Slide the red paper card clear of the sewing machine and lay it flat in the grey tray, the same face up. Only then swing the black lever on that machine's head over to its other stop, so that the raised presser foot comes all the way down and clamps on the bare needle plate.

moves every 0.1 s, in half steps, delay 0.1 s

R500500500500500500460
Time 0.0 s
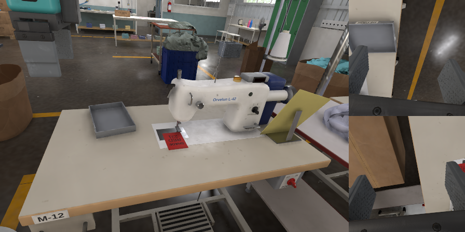C530 R454527331499600500475500597094 L386525463501600500475500597094

R502504504500502500460
R508510510503504499460
R516520519507506497461
R527532528509512497500
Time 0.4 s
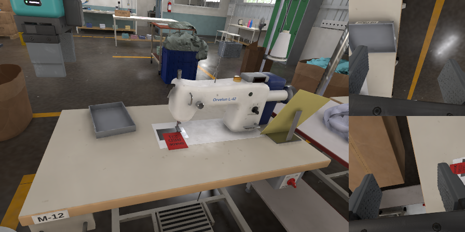C530 R455529332500600502477498597071 L386525463501600500475500597094

R537548542514516497500
R545558551517520497500
R551564557518522495500
R552568558519524494500
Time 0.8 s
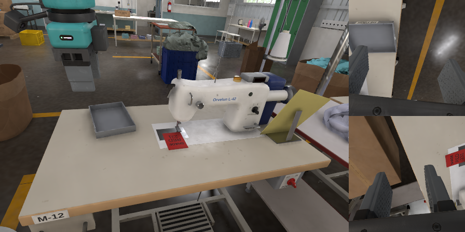C530 R464540342503599512490488599046 L386525463501600500475500597094

R552568558519524494500
R554568559519524494500
R554566559519524494500
R552566555521524495500
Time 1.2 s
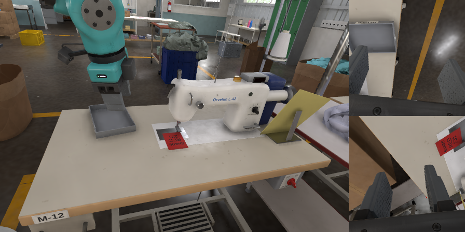C530 R475555355510596524507475597046 L386525463501600500475500597094

R552568558522524493500
R552568558520524492500
R554568556519524494500
R553568553519524494500
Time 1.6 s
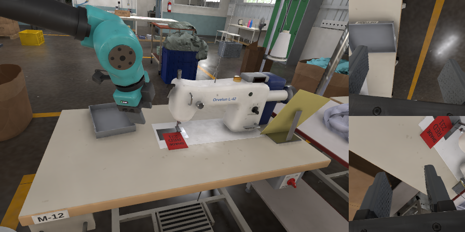C530 R487569367520591536523460589046 L386525463501600500475500597094

R550566554519522494500
R550566554521522495500
R552568555521524495500
R552568555519524494500
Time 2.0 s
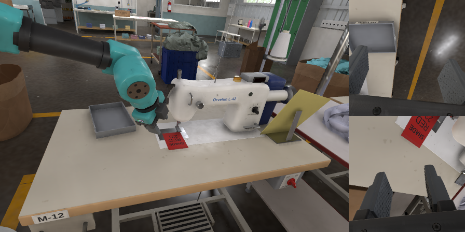C530 R498584379530585544536447577046 L386525463501600500475500597094

R550568554519524494500
R548566550519524494500
R541558546517522492500
R536550539513518495500
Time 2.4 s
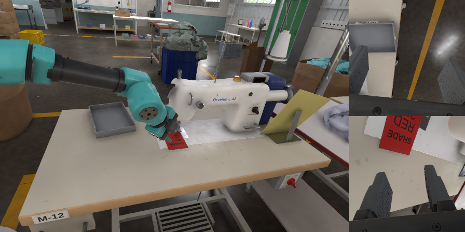C530 R509599390542577549547436561046 L386525463501600500475500597094

R527536528511512495500
R516524519507508497500
R510510510504504498500
R504504505
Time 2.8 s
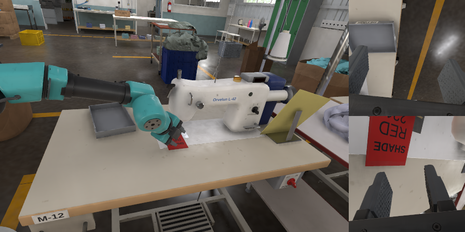C530 R514606396548572550550431552046 L386525463501600500475500597094

hold
hold
hold
R503504507504502498500
R507510515506504495500
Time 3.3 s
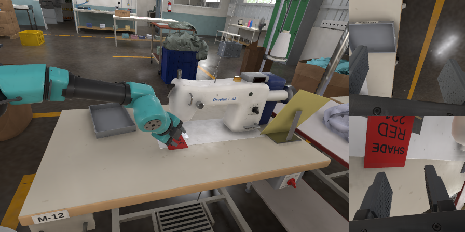C530 R514606396548572550549430552046 L386525463501600500475500597094

R510518524511506488500
R515522532516510484500
R515528532515510486500
R511528527512508486500
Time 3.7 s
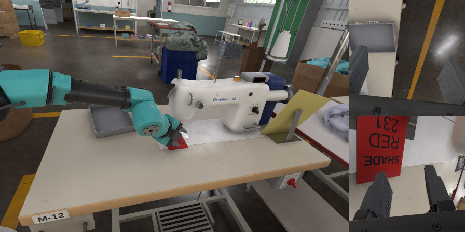C530 R517610401556564553546423544046 L386525463501600500475500597094

R504522515
R493516503499502502500
R480516491490500510500
R466518482485500519500
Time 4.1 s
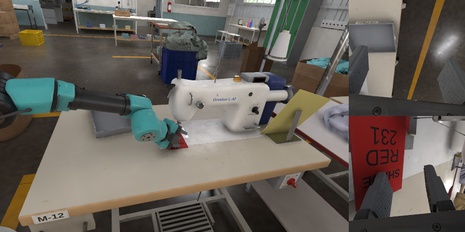C530 R518614405562558554544418538045 L386525463501600500475500597094

R458520476481500524500
R452522474477500526500
R450524473476500527500
R449524472475500529500
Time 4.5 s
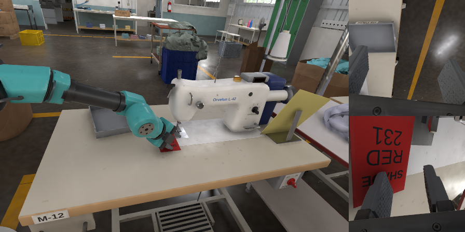C530 R510615400552572546554431547044 L386525463501600500475500597094

R449524472475500529500
R448524469476500527500
R447522468476500527500
R447522468476500527500
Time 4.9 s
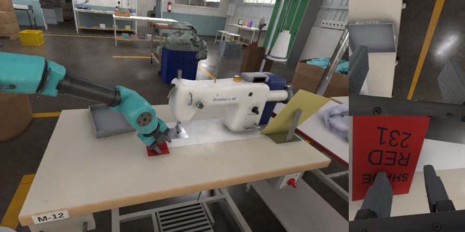C530 R500617395537587532566451557044 L386525463501600500475500597094

R450520470477500526500
R457518475480500522500
R469510481484500516500
R478502490489502512540
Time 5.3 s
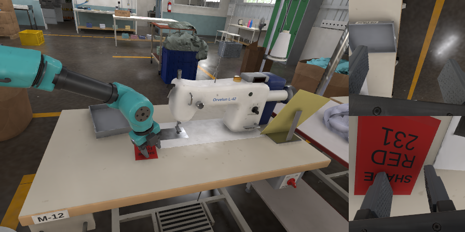C530 R490619389520596518573473563045 L386525463501600500475500597094

R484494501492510509540
R484486513490518510540
R477490526489522516500
R473498532486526520500
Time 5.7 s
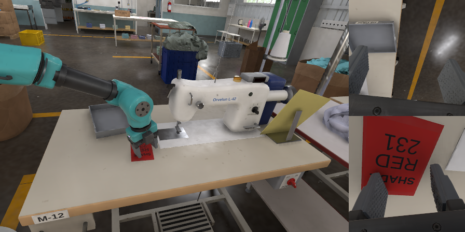C530 R485618389513599510579484559063 L386525463501600500475500597094

R477500530489530519500
R485498521493534514500
R493500507497534508500
R498502503499528502500
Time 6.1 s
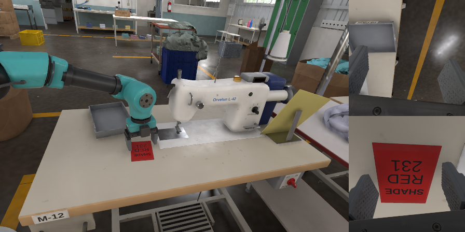C530 R481617395501600501591499541086 L386525463501600500475500597094

R500500500500516500500
hold
hold
hold
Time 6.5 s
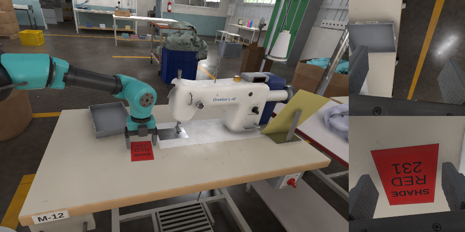C530 R480617395500600500596500528086 L386525463501600500475500597094

R502506497500504500500
R503512492500508500500
R503518492500510500500
R502518494500508500500
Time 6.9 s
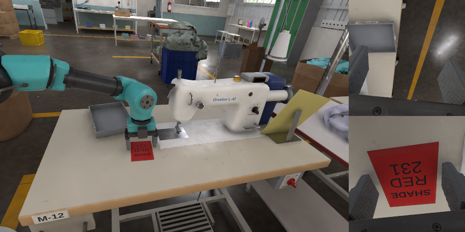C530 R481619394500600500597500524086 L386525463501600500475500597094

R501516496500504500500
R499510497
hold
R500506500500500500497
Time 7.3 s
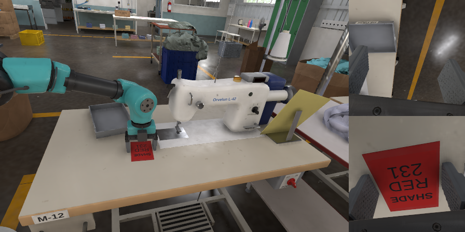C530 R481621394500600500598500522085 L386525463501600500475500597094

hold
hold
R501506498500500500497
hold
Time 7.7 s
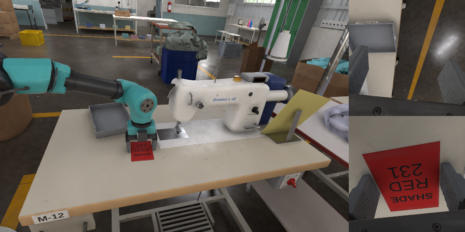C530 R481621394499600500598501521080 L386525463501600500475500597094

R500506500500500500497
hold
R500506500500500500497
hold
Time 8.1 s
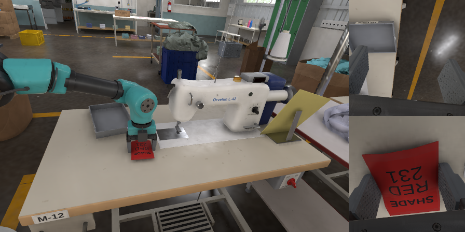C530 R481621394499600500598501521076 L386525463501600500475500597094

R500506500500500500497
hold
hold
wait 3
R500500500
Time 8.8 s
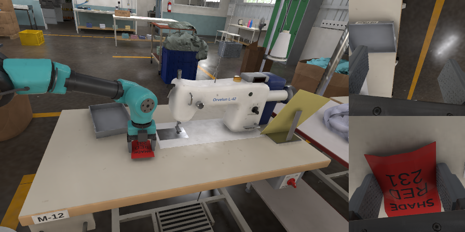C530 R481621394499600500598501521073 L386525463501600500475500597094

hold
hold
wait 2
R498490503
R494478505
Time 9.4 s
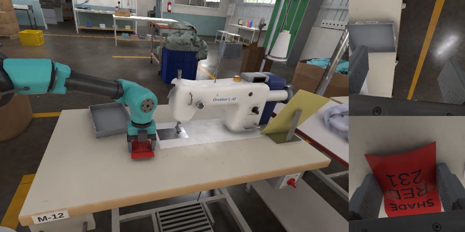C530 R481621394499600500598501521073 L386525463501600500475500597094

R488462514
R481450524500498500500
R467450538500496500500
R456462550500494500500
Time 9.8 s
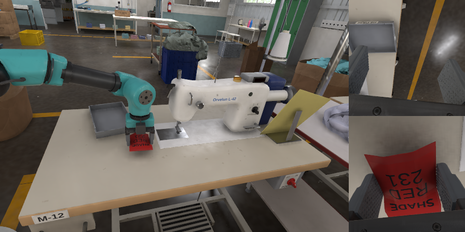C530 R479613397499600500598501522073 L386525463501600500475500597094

R445476562500490500500
R440490570500488500500
R435498574500486500500
R433500576500486500500
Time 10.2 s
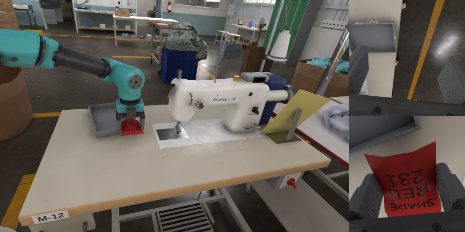C530 R467608410500600500596500529073 L386525463501600500475500597094

R433500576500488500500
R432500577500488500500
R436502572500488500500
R440506570500488500500
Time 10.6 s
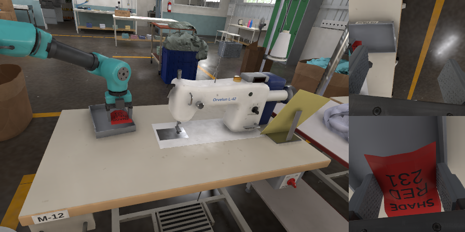C530 R452608426500600500593500538073 L386525463501600500475500597094

R448508561502490501500
R457510548502494501500
R472512530500498500500
R485510519
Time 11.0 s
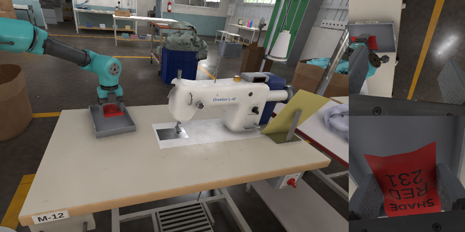C530 R441609439500600500590500544073 L386525463501600500475500597094

hold
hold
R500500500
hold
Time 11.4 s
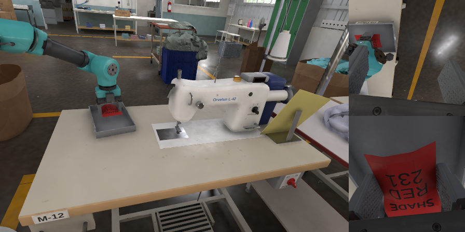C530 R439611442500600500590500545073 L386525463501600500475500597094

R500502500
R501506498
R500514500
R500524500
R500532500
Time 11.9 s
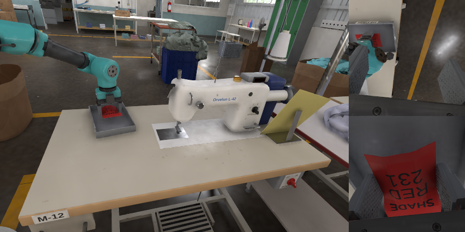C530 R439613442500600500590500545073 L386525463501600500475500597094

R500532500
R500526500
R500516500
R500508500500500500513
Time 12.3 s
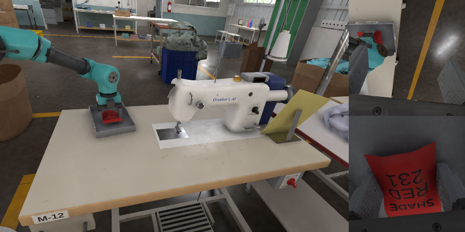C530 R439619442500600500590500544073 L386525463501600500475500597094

hold
hold
hold
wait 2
R500490500
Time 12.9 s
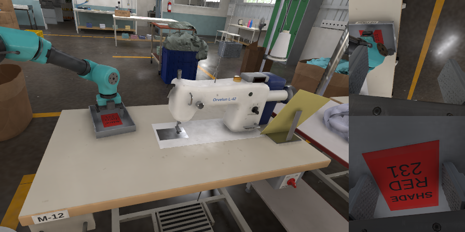C530 R439620442500600500590500544086 L386525463501600500475500597094

R501478498
R508460496502500497500
R520444489503502492460
R538432480506504485460
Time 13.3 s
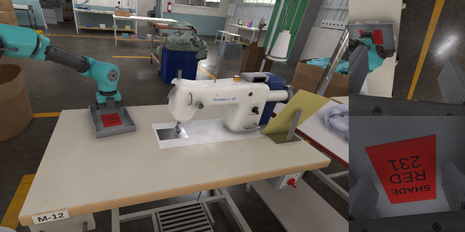C530 R440615441501600500590499544086 L386525463501600500475500597094

R552428470509504480460
R564426464510504475460
R569426463509506472460
R573426461511506474460
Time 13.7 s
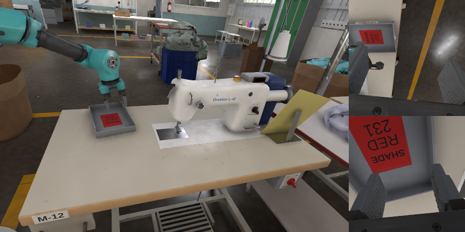C530 R450599435516599506590483541057 L386525463501600500475500597094

R573424458512506472460
R572426459510506471461
R572426459510508471500
R573426461512508472500
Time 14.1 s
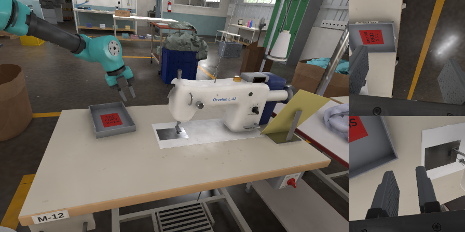C530 R466583427536592513586462535021 L386525463501600500475500597094

R573424458512506472500
R573424458512506472500
R573424461510506471500
R574436463510506475500
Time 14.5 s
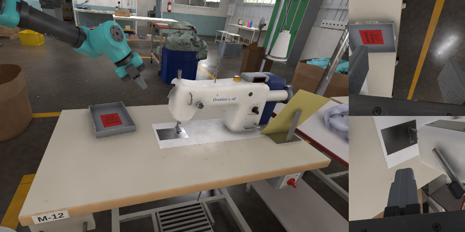C530 R482566418556581518577442526000 L386525463501600500475500597094

R573446468509504480500
R570466476505502486500
R563484485501502491500
R550496491501502496500
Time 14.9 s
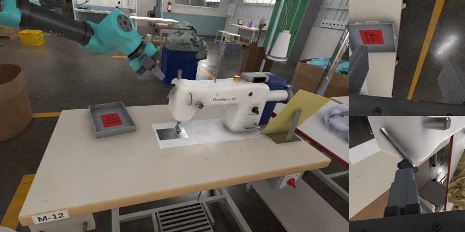C530 R498555411568571520568429520000 L386525463501600500475500597094

R532500495
R514500500
hold
R500498500
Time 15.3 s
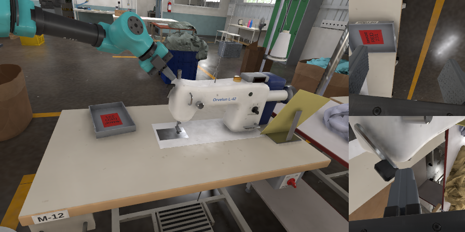C530 R506555409569570520567428519000 L386525463501600500475500597094

hold
hold
R500508500
R499516497
R503524492
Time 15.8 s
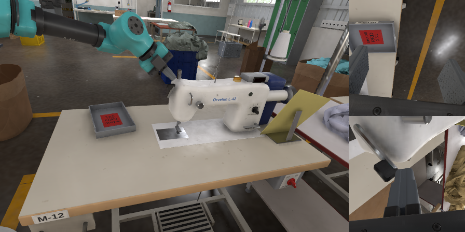C530 R506555409569569520567428519000 L386525463501600500475500597094

R505530486
R506536480
R507542476
R506548477
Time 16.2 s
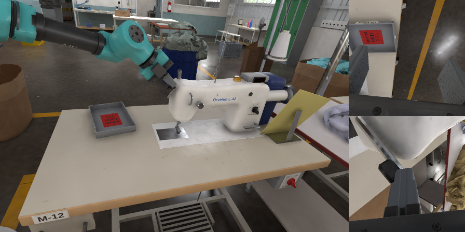C530 R507560406569569520567428519000 L386525463501600500475500597094

R505550482
R504546483 L500500500
R504544488
R503534492
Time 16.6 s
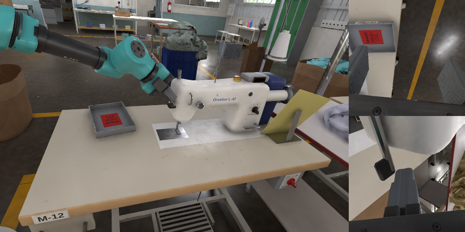C530 R508571402569569520567428519000 L386525463501600500475500597094

R501522496
R499508497
hold
hold
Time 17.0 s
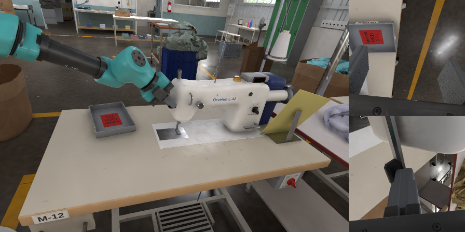C530 R508576401569569520567428519000 L386525463501600500475500597094

R498496496
R491490492
R481480485
R474472477500500500540
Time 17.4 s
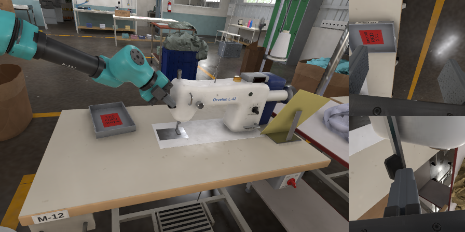C530 R507574399569569520567428519000 L386525463501600500475500597094

R469468471500500500540
R466470472500500500540
R468474473500500500540
R473478476500500500540
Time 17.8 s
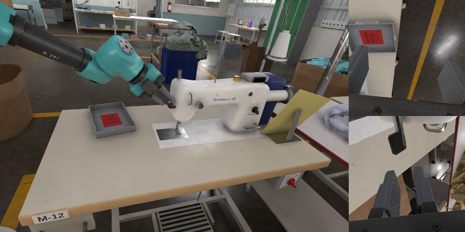C530 R500567393569569520566428519026 L386525463501600500475500597094

R474480475500500500540
R473480476500498500540
R476482479502498501540
R480484484502500501536
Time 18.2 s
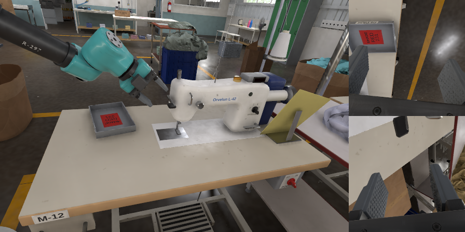C530 R493562388569569521566428519067 L386525463501600500475500597094

R486490488
R490492493
hold
hold
